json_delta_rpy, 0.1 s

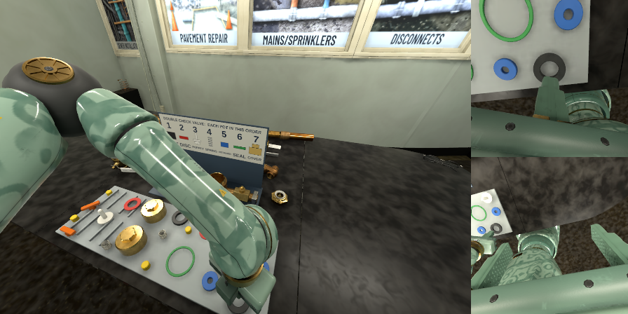R 339 -285 408, 0 -1 -100, -25 -97 0, 110. L 334 13 73, 0 1 -100, -57 -82 -1, 0. Base. Head 6 36. Camera 216 8 500, 80 8 -59, 10 -100 0

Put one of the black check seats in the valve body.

{"left": {"position": {"x": 0.4, "y": 0.2, "z": -12.9}}}
